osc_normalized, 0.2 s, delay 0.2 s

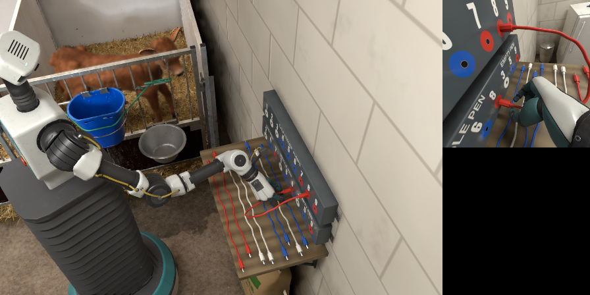R 581 -535 77, 67 -18 -72, -42 -89 -17, 9, tips 14 31 124, 15 65 126, 7 44 65, -10 42 58, -22 41 53. Base. Camera -127 -1137 1350, 40 54 -74, 76 -64 -5

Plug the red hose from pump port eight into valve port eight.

[0.003, -0.001, 0.000, 0.000, 0.000, 0.000, 0.98, 0.001, 0.027, 0.002, 0.001, -0.038, 0.000, -0.006, -0.002, 0.026, 0.001, -0.005, 0.030, 0.002, -0.003, 0.011, 0.000, 0.000, 0.000]
